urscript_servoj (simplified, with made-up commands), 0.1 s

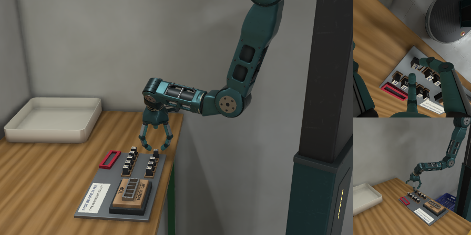R joints -7 8 86 -35 -75 -116, 468 -12 61, 0 1 -100, -60 80 1, 97, tips 0 -115 131, 24 14 153, -24 14 153. Torso joints 824. Base. Camera -364 1090 780, 51 -76 -41, -83 -56 -1
servoj([-0.1222, 0.1453, 1.5038, -0.6083, -1.3068, -2.0291])
rq_move(88)
set_thumb([0.000, -0.115, 0.131])
set_index([0.024, 0.014, 0.153])
set_middle([-0.024, 0.014, 0.153])
set_torso([0.824])
set_base([0.000, 0.000, 0.0000])

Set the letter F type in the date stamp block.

servoj([-0.1226, 0.1470, 1.4629, -0.6158, -1.2733, -2.0050])
set_thumb([0.000, -0.116, 0.131])
set_base([0.000, 0.000, -0.0004])
